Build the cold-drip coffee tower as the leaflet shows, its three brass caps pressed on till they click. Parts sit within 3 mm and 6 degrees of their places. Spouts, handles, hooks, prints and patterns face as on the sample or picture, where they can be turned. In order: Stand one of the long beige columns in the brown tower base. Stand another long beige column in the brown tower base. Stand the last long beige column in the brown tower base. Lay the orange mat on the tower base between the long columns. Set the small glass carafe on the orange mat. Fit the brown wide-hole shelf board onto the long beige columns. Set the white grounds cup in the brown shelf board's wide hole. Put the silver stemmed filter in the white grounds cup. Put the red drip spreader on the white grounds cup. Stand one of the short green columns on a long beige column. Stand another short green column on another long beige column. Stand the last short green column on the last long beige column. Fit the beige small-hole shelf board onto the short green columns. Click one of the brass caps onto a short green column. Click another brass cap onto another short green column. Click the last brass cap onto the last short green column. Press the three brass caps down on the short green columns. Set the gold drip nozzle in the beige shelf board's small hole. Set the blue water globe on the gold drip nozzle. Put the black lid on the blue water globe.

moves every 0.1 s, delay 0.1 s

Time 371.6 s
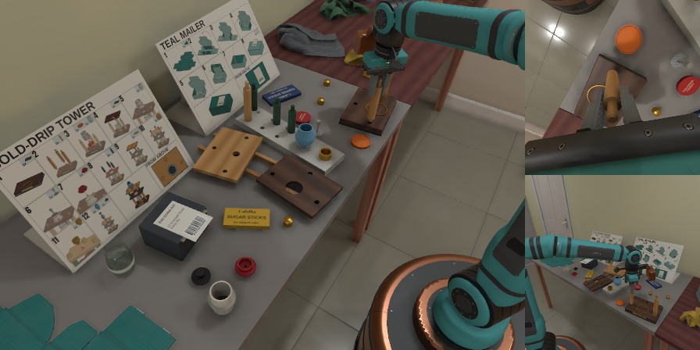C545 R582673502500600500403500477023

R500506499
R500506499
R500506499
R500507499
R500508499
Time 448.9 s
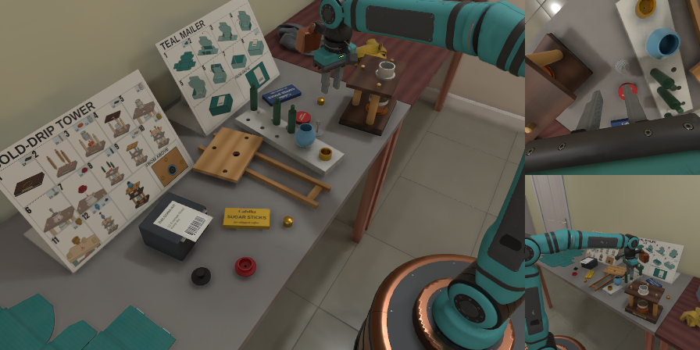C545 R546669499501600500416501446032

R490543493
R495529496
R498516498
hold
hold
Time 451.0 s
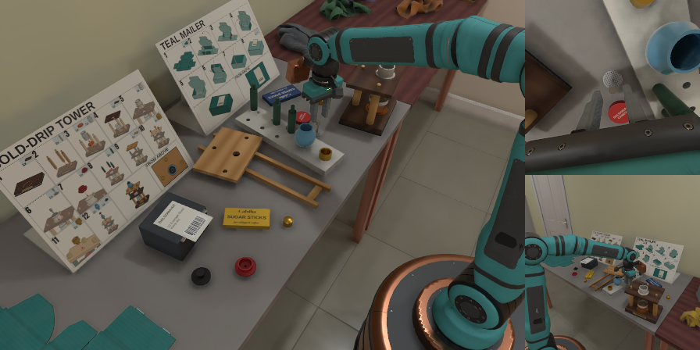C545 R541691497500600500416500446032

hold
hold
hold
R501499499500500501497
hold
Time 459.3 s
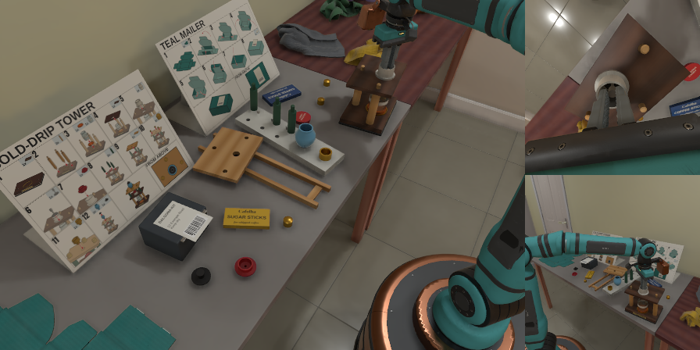C545 R590660518500600500408500461012

hold
hold
R500499499500500500505
hold
hold
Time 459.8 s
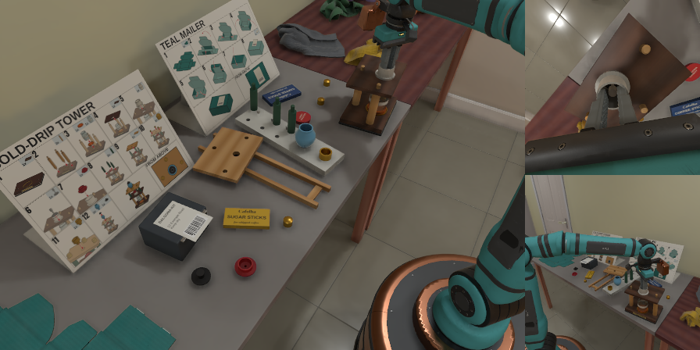C545 R591661518500600500408500461016

hold
R500499499500500500497
hold
R500499498500500500497
hold
hold
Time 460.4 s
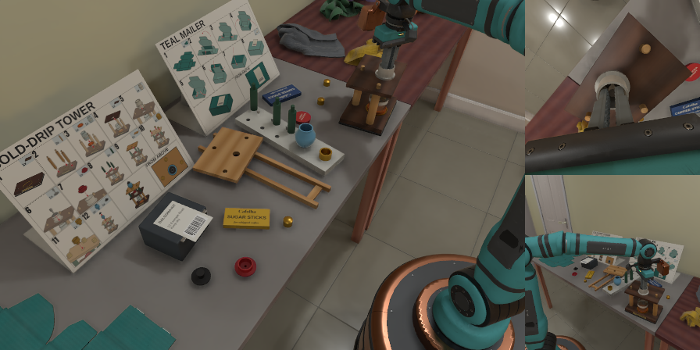C545 R590661519500600500408500461010

hold
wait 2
R500492499500500500503
R500485499500500500503
R498477496500500500497
R495471491500500500540
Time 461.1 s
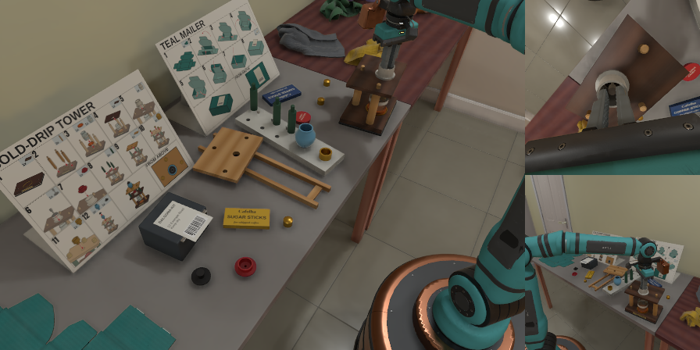C545 R590658518500600500408500461009

R486470479500501500540
R477472466500501500539
R468481453501502500500
R462491444500503500500
R459501440500504500500
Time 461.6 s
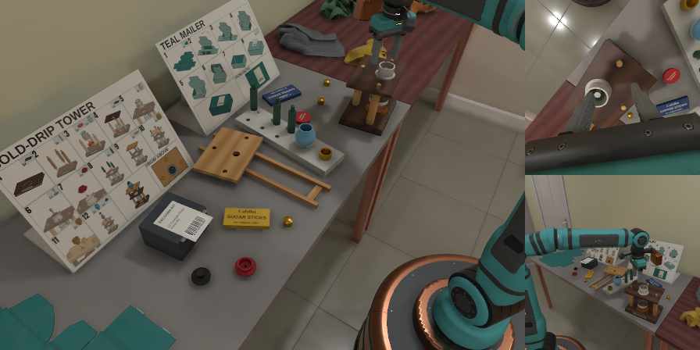C545 R581649505500600500407500463054

R458509439500504500500
R458514438500504500500
R458517438500504501500
R459519438499505501500
R459520439499505501500
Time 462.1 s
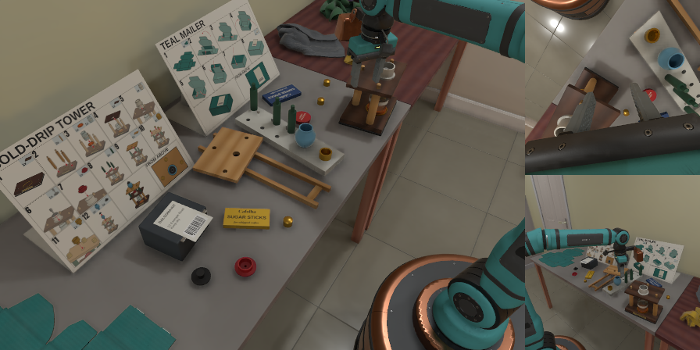C545 R564654481501600501405501468054

R459520439499505501500
R458520439500505501500
R458520439500505501500
R458520439500505500500
R459520439499505500500
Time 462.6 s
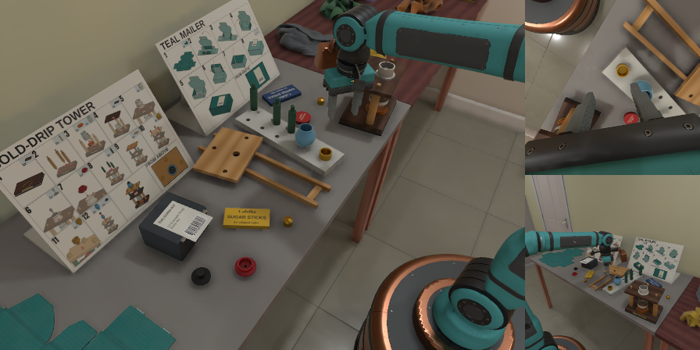C545 R548661460500600501403500474054

R458520439499505500500
R459519439499505501500
R458519439499505501500
R458520439499505501500
R458520439499505501500
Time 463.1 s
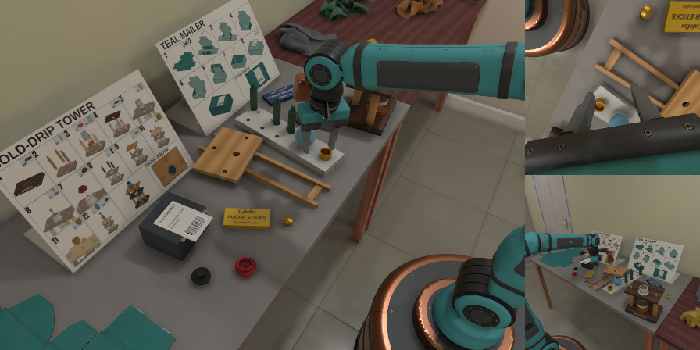C545 R529670434501600500402501482054

R458520439500505501500
R458519439500505501500
R458520439499505500500
R458520439499505500500
R459521440499505500500
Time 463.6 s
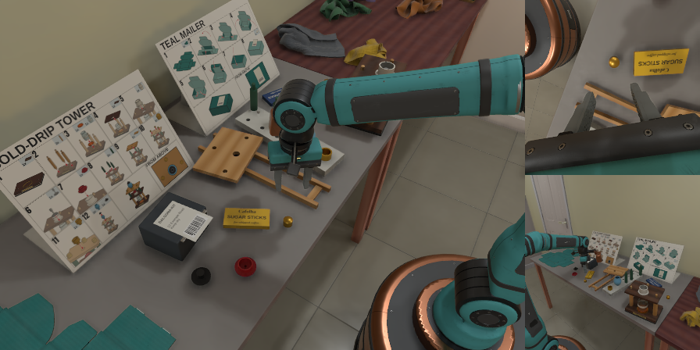C545 R514678412500600501401500488054

R459521440499504501500
R459522440499504501500
R459523441499504501500
R462523445
R466522451
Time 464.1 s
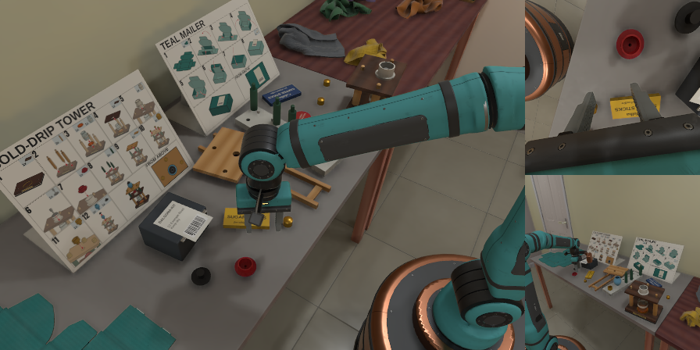C545 R495687386500600501400500494054

R475519463
R484516476
R492510488
hold
R499501498
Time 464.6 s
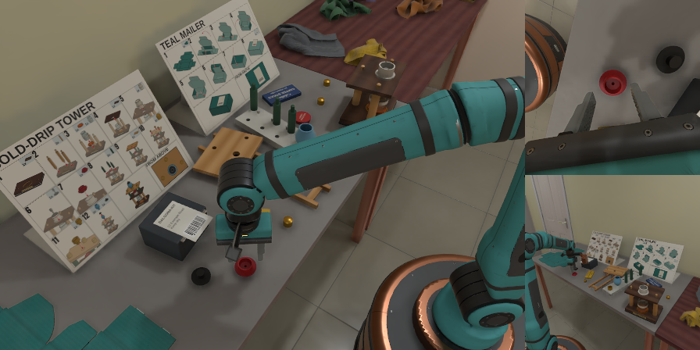C545 R488694376500600500400500495054

hold
hold
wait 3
R502498502
hold
hold
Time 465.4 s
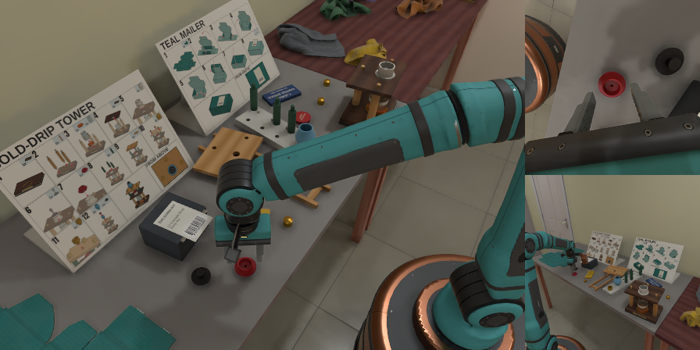C545 R488694376500600500400500495054

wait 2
R502502500
R502506500
R502510501500501500500
R502513501
R501514501
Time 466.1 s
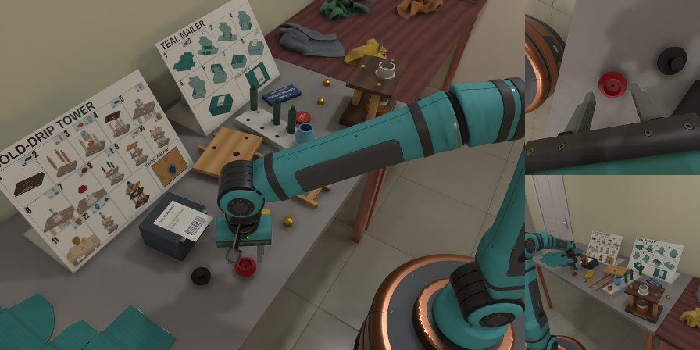C545 R489696377500600500400500495054

R501513500
R501510500
R501507500
hold
hold
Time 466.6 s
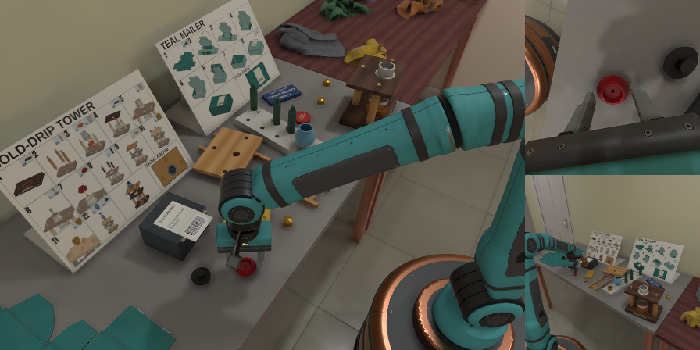C545 R489701377500600500400500496054

hold
R501499500500500500460
R501499500500500500460
R501499500500500500460
R501498500500500500467
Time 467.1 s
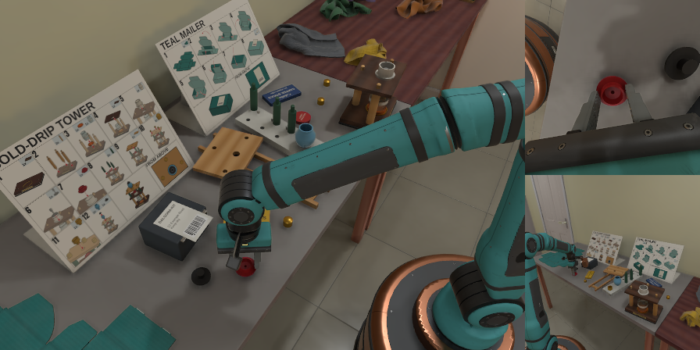C545 R488701377500600500400500496032

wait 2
R502496501
R502491502
R506483507
R513476517
R522471529
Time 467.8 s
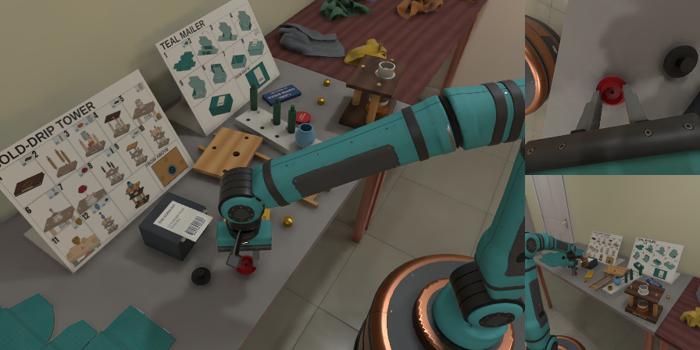C545 R489698378500600500400500496032

R530469542
R536469550
R539471555
R541473556
R542475557
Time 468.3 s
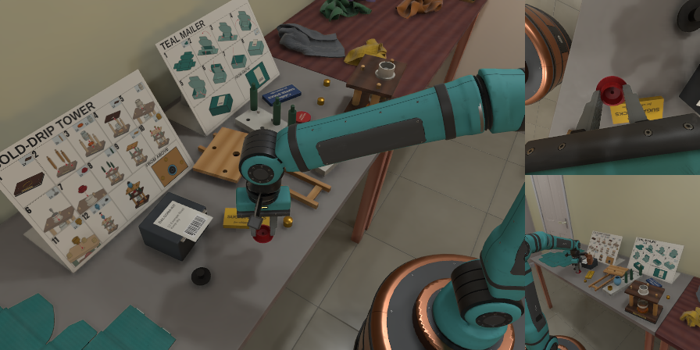C545 R500688393500600499400500496032

R542476558
R542477559
R542478559
R543478559
R543479559
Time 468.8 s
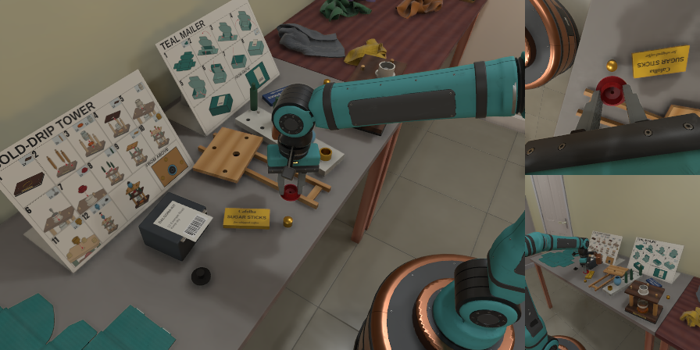C545 R516679416500600499400500496032

R543479559
R543480559
R542480559
R543480559
R542480559
